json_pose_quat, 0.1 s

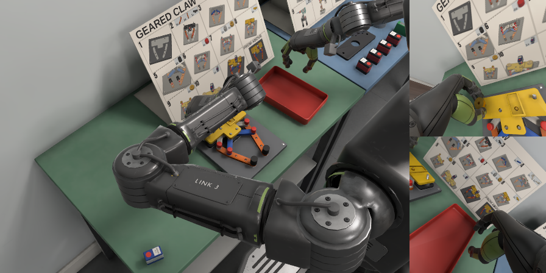R 420 -283 76, 0 0 -100, 96 26 0, 36, tips 15 21 124, 23 72 126, 7 72 125, -10 40 66, -21 39 60. L 452 59 78, -2 0 -100, -94 -34 2, 19, tips 15 -26 124, 24 -60 125, 7 -61 125, -10 -43 56, -22 -42 51. Base. Camera 16 492 915, 40 -40 -82, -70 -71 0
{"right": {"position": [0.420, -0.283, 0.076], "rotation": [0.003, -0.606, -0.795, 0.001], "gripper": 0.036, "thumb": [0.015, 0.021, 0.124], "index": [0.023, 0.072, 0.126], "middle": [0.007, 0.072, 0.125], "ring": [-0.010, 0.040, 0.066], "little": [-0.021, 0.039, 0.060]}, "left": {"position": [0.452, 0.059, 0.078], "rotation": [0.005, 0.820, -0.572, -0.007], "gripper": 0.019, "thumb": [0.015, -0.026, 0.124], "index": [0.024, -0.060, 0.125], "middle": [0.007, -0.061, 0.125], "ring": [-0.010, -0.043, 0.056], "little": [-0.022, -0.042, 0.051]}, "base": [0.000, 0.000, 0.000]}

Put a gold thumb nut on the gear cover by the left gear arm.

{"right": {"rotation": [0.002, -0.606, -0.795, 0.001]}, "left": {"position": [0.452, 0.059, 0.074], "gripper": 0.005, "thumb": [0.016, -0.045, 0.119], "index": [0.022, -0.051, 0.122], "middle": [0.006, -0.053, 0.122], "little": [-0.021, -0.042, 0.051]}}
